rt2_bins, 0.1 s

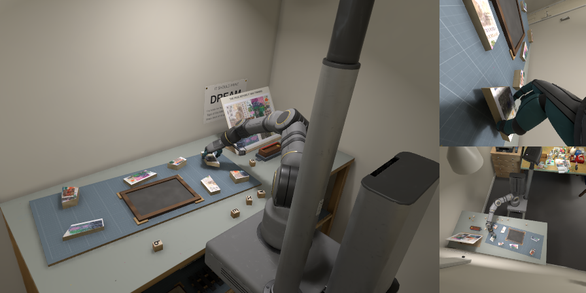R 617 -216 48, 48 -21 -85, 40 92 0, 30, tips 13 10 105, 13 69 106, 5 37 56. Base. Camera -281 602 738, 64 -62 -46, -67 -74 7

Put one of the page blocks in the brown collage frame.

0 122 141 133 128 128 101 207 128 127 128 128 129 128 128 128 127 128 128 128
